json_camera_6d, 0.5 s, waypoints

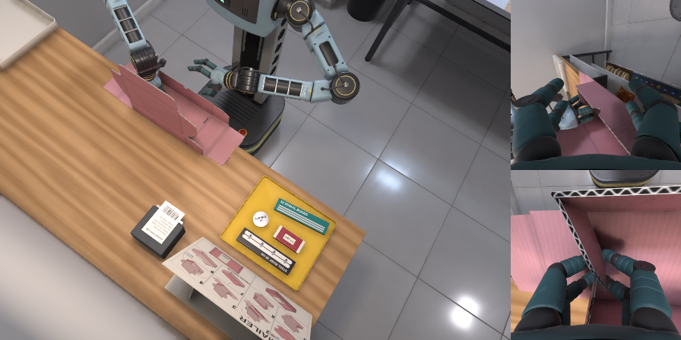R -386 -280 1377, -17 30 94, 82 58 -4, 0, tips 19 0 125, 19 14 130, -19 7 127, -19 -7 128. L -196 -334 1346, -80 -21 57, 33 63 70, 89, tips 19 53 131, 19 -52 132, -19 -52 132, -19 55 131. Base. Camera 1215, 10 -38 -92
{"right": {"position": [-0.386, -0.280, 1.377], "rotation": [0.555, -0.760, 0.340, 0.815, 0.578, -0.039], "gripper": 0.000, "thumb": [0.019, 0.000, 0.125], "index": [0.019, 0.014, 0.130], "middle": [-0.019, 0.007, 0.127], "ring": [-0.019, -0.007, 0.128]}, "left": {"position": [-0.196, -0.334, 1.346], "rotation": [0.503, -0.748, 0.433, 0.333, 0.630, 0.702], "gripper": 0.089, "thumb": [0.019, 0.053, 0.131], "index": [0.019, -0.052, 0.132], "middle": [-0.019, -0.052, 0.132], "ring": [-0.019, 0.055, 0.131]}, "base": [0.000, 0.000, 0.000]}

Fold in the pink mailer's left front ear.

{"right": {"position": [-0.388, -0.276, 1.386], "rotation": [0.547, -0.745, 0.383, 0.816, 0.577, -0.043], "gripper": 0.000, "thumb": [0.016, 0.018, 0.118], "index": [0.019, 0.022, 0.133], "middle": [-0.019, -0.005, 0.121], "ring": [-0.019, 0.006, 0.121]}, "left": {"position": [-0.113, -0.289, 1.361], "rotation": [0.831, -0.005, 0.556, -0.050, 0.995, 0.084], "gripper": 0.091, "thumb": [0.019, 0.054, 0.131], "index": [0.019, -0.054, 0.131], "middle": [-0.019, -0.053, 0.131], "ring": [-0.019, 0.054, 0.131]}, "base": [0.000, 0.000, 0.000]}
